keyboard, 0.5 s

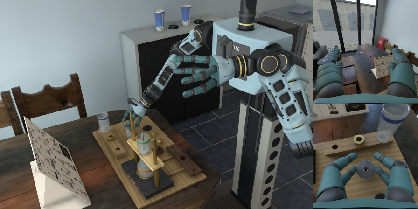R -205 892 1310, -68 71 -18, -26 0 96, 34, tips 18 -26 130, 19 25 130, -19 28 131, -19 -29 131. L 49 347 724, -99 7 -11, -11 -2 99, 112, tips 19 66 131, 19 -66 131, -19 -66 131, -19 66 131. Base. Camera 992, -3 51 86, 100 6 0

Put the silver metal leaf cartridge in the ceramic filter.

R> x4 thumb 0 -3 2 index 0 7 3 middle 0 6 2 ring 0 -6 2
